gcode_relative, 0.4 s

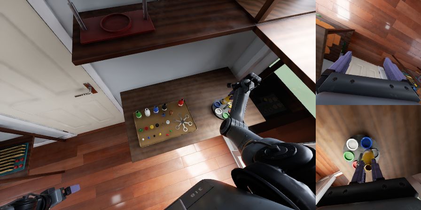R 278 -730 170, 0 1 -100, 85 -52 0, 21. L 301 438 252, 0 0 -100, 0 100 0, 94. Base. Head -31 66. Camera 211 -31 944, 35 -22 -91, -52 -85 0

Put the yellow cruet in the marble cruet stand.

T1 G91 G1 X-43.0 Y-47.7 Z-10.6 A0.1 B0.0 C-5.7 S0.0
